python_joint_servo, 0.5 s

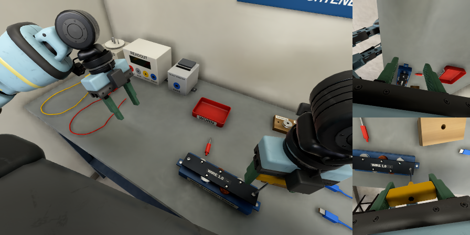R joints 147 30 -115 130 -71 69 79, 348 -114 150, -1 -2 -100, 17 -99 2, 75. L joints 83 61 -44 117 100 -99 -48, 419 270 156, -7 -34 -94, 98 -18 -1, 56. Torso joints 429. Base. Camera 174 28 484, 61 23 -76, 36 -93 0
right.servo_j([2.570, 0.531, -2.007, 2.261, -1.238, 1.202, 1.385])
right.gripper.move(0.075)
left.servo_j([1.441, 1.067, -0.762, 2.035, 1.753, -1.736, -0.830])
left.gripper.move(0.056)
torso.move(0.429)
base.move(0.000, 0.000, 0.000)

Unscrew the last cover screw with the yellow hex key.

right.servo_j([2.678, 0.484, -2.132, 2.257, -1.163, 1.074, 2.409])
right.gripper.move(0.064)
left.servo_j([1.439, 1.067, -0.763, 2.035, 1.752, -1.735, -0.830])
